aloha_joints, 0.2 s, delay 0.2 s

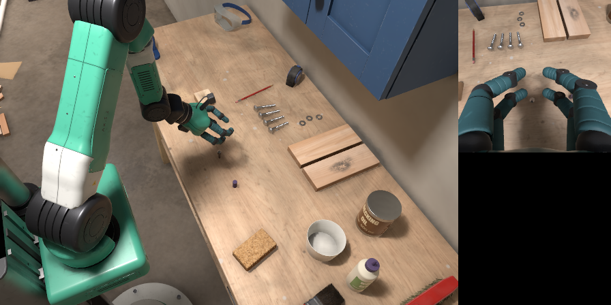R joints -44 38 136 -127 43 -96, 481 220 157, 72 -6 -70, -8 -100 0, 23, tips 18 -20 146, 18 20 146, -18 20 146, -18 -20 146. Torso joints 936. Camera 204 -412 988, 25 53 -81, 91 -42 1
[-0.771, 0.667, 2.381, -2.218, 0.743, -1.669, 0.18, 0.018, -0.020, 0.146, 0.018, 0.020, 0.146, -0.018, 0.020, 0.146, -0.018, -0.020, 0.146, 0.936]

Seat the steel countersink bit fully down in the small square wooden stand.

[-0.777, 0.829, 2.365, -2.391, 0.806, -1.519, 0.19, 0.018, -0.020, 0.147, 0.018, 0.020, 0.147, -0.018, 0.020, 0.147, -0.018, -0.020, 0.147, 0.936]
